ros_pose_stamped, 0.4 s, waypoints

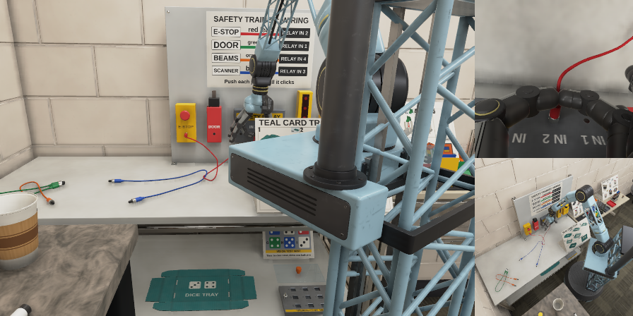R 687 -246 142, 12 -1 -99, 48 88 5, 0, tips 0 -5 159, 30 96 176, 0 14 160, -30 96 176. Camera -358 591 474, 77 -56 -30, -58 -81 1
pose: {position: {x: 0.6867, y: -0.2459, z: 0.1415}, orientation: {x: 0.248, y: 0.967, z: 0.009, w: 0.062}}
gripper: {position: 0.0000}
thumb: {thumb_x: 0.0000, thumb_y: -0.0054, thumb_z: 0.1588}
index: {index_x: 0.0303, index_y: 0.0964, index_z: 0.1756}
middle: {middle_x: 0.0000, middle_y: 0.0136, middle_z: 0.1603}
ring: {ring_x: -0.0303, ring_y: 0.0963, ring_z: 0.1757}

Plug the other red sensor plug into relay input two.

pose: {position: {x: 0.6915, y: -0.2492, z: 0.1415}, orientation: {x: 0.251, y: 0.966, z: 0.010, w: 0.059}}
gripper: {position: 0.0002}
thumb: {thumb_x: 0.0000, thumb_y: 0.0096, thumb_z: 0.1468}
index: {index_x: 0.0303, index_y: 0.0948, index_z: 0.1768}
middle: {middle_x: 0.0000, middle_y: -0.0103, middle_z: 0.1443}
ring: {ring_x: -0.0303, ring_y: 0.0943, ring_z: 0.1767}
